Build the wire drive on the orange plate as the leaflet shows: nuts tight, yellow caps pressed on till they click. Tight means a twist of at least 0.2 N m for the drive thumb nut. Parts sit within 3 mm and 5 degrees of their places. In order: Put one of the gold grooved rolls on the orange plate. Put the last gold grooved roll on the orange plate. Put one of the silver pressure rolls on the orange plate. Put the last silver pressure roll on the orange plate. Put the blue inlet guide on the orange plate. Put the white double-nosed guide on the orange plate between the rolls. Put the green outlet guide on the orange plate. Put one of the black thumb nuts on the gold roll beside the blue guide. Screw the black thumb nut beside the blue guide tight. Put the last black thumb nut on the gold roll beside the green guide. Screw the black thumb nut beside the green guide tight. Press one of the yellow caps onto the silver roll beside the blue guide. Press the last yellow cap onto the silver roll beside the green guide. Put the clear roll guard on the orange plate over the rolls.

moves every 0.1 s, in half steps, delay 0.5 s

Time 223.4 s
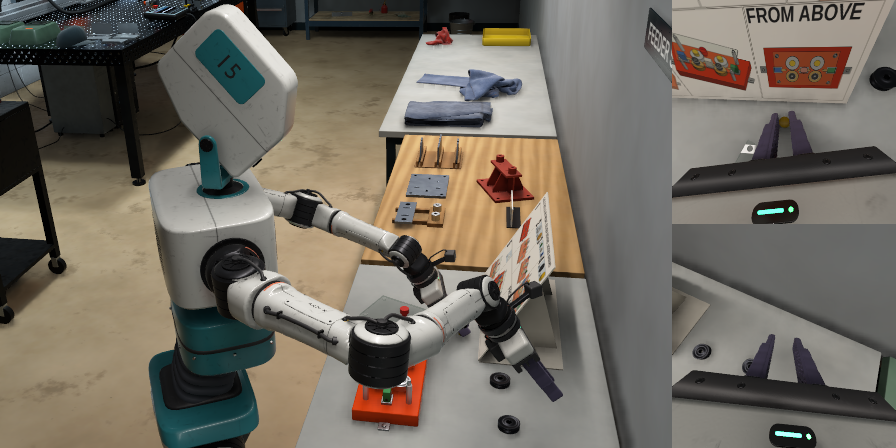C525 R597726542557582506510500401034e512659480 L572760647556583499499500400019e473694690

L445468421500520500500
L445470416500520500500
L445470416500520500500
L443470418501520502500
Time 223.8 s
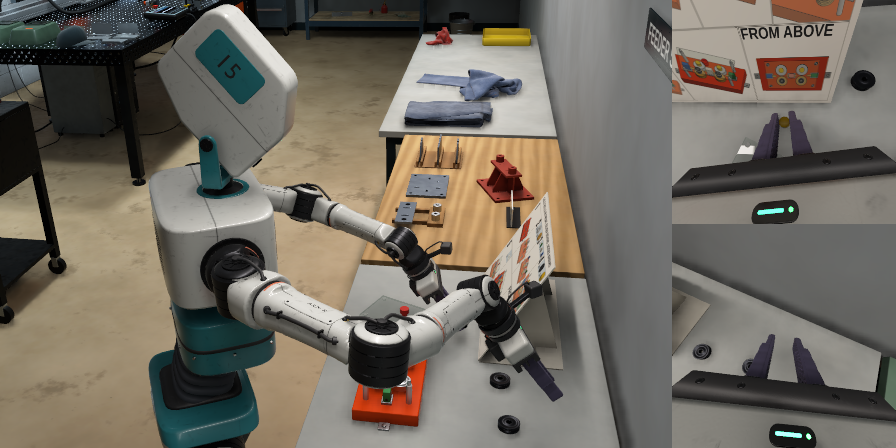C525 R597725542557582506510500401034e512659480 L567752640556583495492499400019e473691692

L443470418500520503500e519490482
L443470418498520501500e520490480
L443468418500520500500
L443470418500520500500
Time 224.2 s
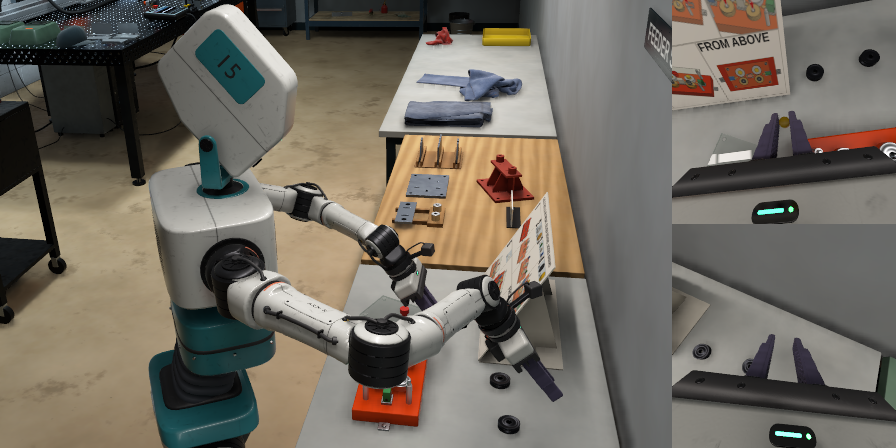C525 R597725542557582506510500401034e512659480 L555745622555582487477500403019e474691691

L444476419498520501500
L450496427498518501500
L459520441500514500500
L474538464500510500500
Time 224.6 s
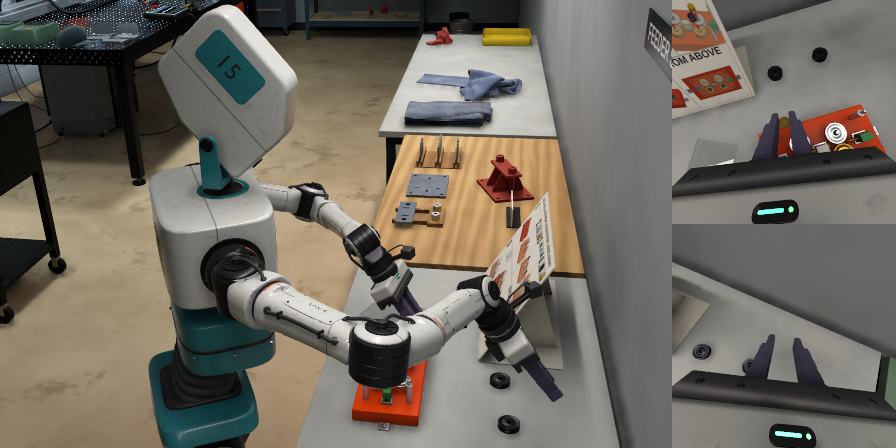C525 R597725542557582506510500401034e512659480 L542738603552583479463500407019e478689687

L490544485
L500532497
L500518500
hold
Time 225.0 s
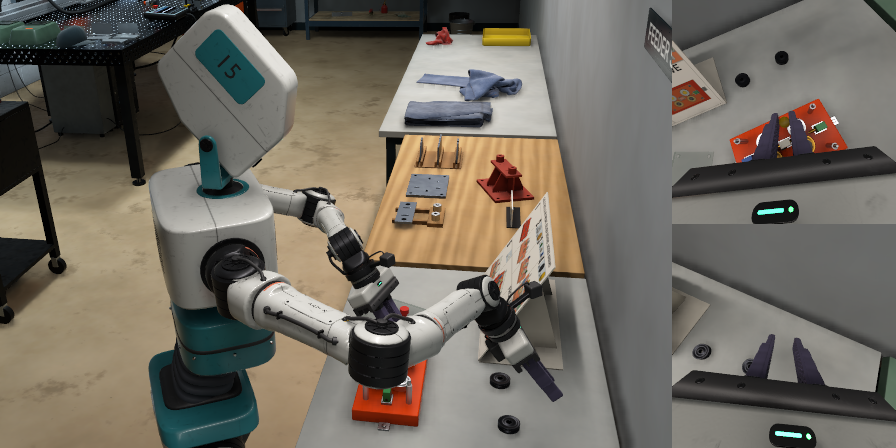C525 R597725542557582506510500401034e512659480 L531737587549583472451500413019e482691679

hold
hold
hold
hold
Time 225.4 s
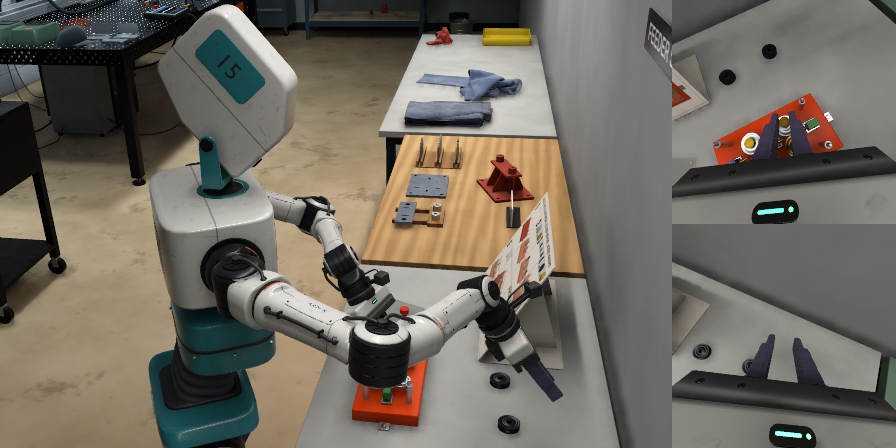C525 R597725542557582506510500401034e512659480 L530744585548583471449500414019e481694678

L498504501
L498508501
L498510501
L500510500
L500510500
L500508500
L500508500
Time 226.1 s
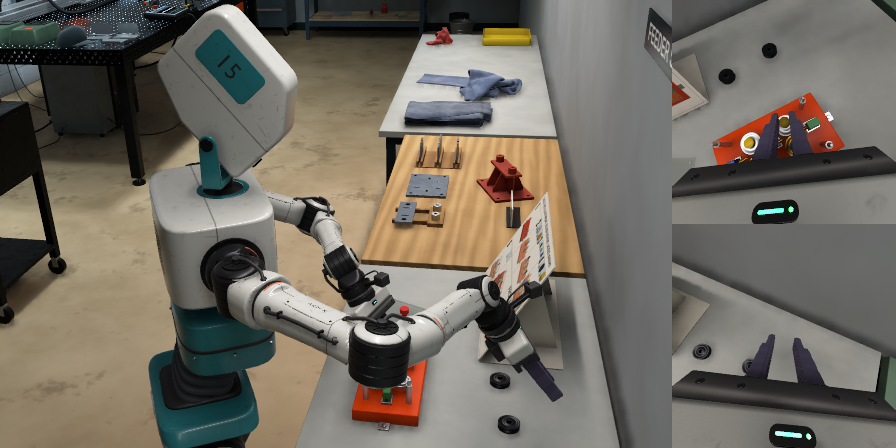C525 R597725542557582506510500401034e512659480 L530744585548583471449500414019e480695678

L500510500
L500510500
L500508500
L500508500501500502500
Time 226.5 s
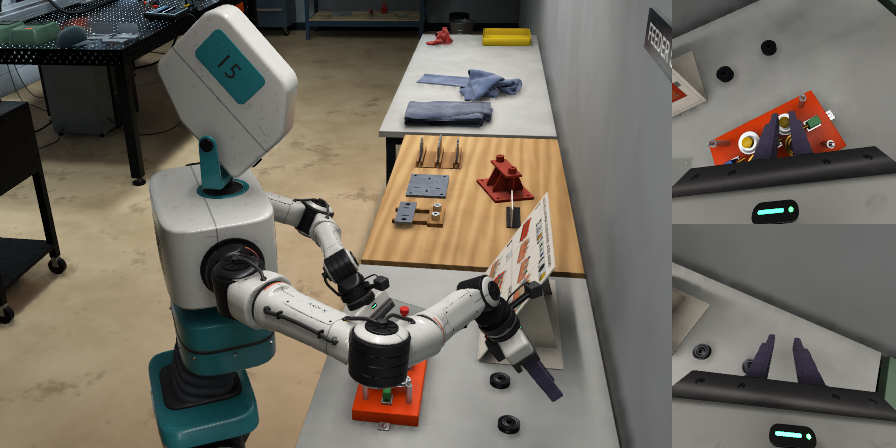C525 R597725542557582506510500401034e512659480 L530747585548583471449500414019e480696678

hold
hold
hold
L498512501
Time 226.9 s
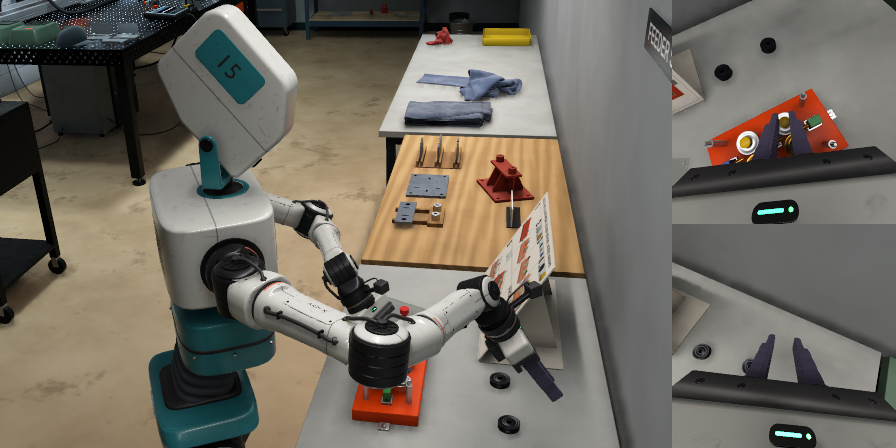C525 R597725542557582506510500401034e512659480 L530749585548583471449500414019e479697678

L498516501
L498518501
L500520500501500502500
hold
hold
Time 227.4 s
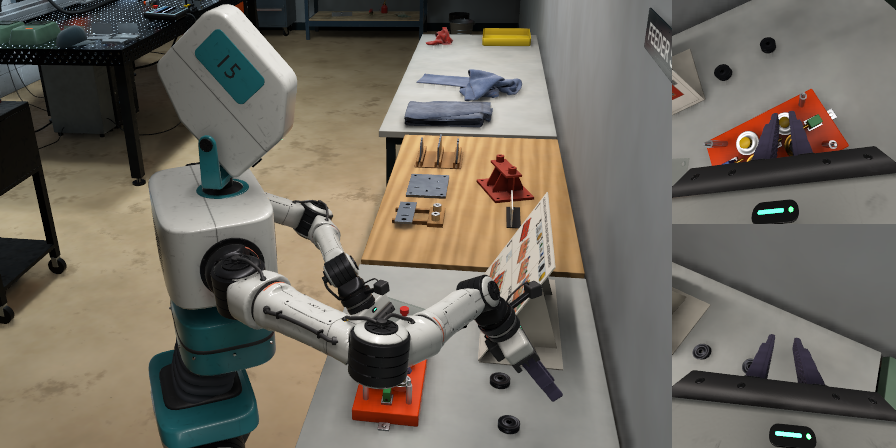C525 R597725542557582506510500401034e512659480 L530749585548583471449500414019e479697678

L501518502
L501514502
L500510500
L500508500
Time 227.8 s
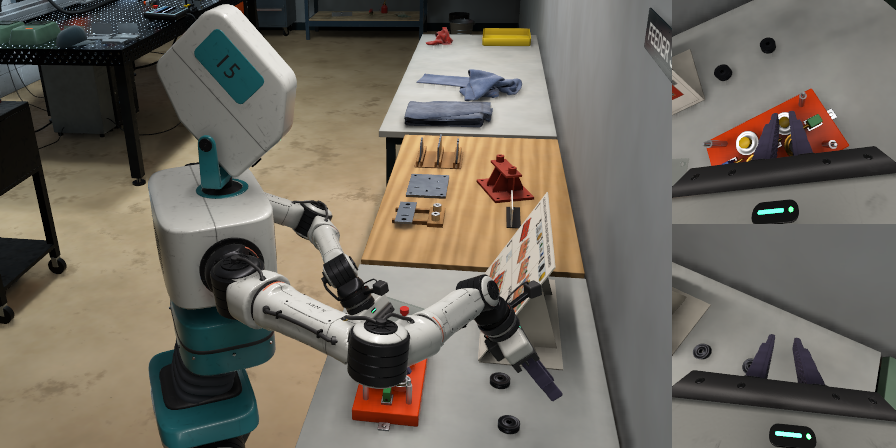C525 R596725542557582506510500401034e512659480 L530749585549582471449500414019e479697678

Le504494499
hold
hold
R502498499 L500500500500500500500
hold
